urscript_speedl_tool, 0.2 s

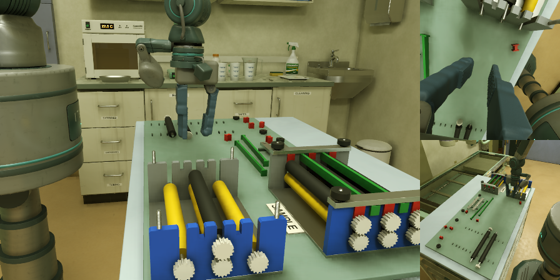R -47 179 670, -2 100 -1, -98 -2 -19, 31. Base. Camera 296, 0 28 96, 100 -1 0

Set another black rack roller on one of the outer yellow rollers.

speedl(in_tool([-0.271, -0.021, 0.012, -0.03, 0.00, 0.02]), a=5)
rq_move(167)
set_base([0.000, 0.000, 0.00])
